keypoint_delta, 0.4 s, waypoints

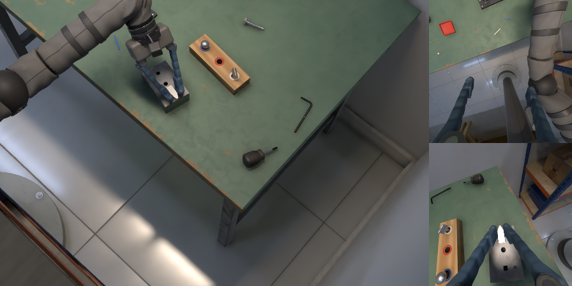R -64 1246 625, 37 78 -50, -82 2 -57, 14. L -458 1001 713, 0 100 0, 33 0 -94, 124. Camera 1304, 3 93 37, 100 -3 0

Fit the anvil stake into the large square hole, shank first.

R500500501516499512482501488 L500500500
